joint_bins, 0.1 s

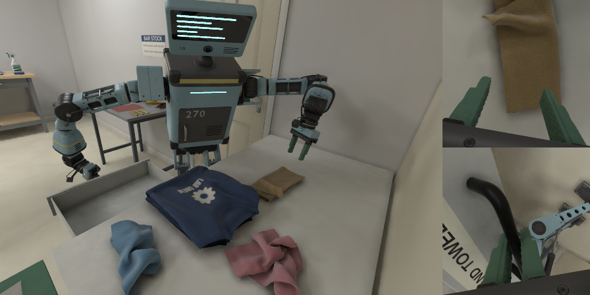R joints 36 83 -123 75 46 72 -86, 51 -518 694, 46 65 -60, -55 -33 -77, 12. L joints 129 66 -110 114 -77 75 -44, 443 306 966, -1 -20 -98, -100 -3 1, 60. Torso joints 437. Base. Camera 1076 -266 1353, -85 31 -43, 33 94 4

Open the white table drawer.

127 127 128 126 129 130 128 0 128 128 128 128 128 128 128 140 128 128 128 128
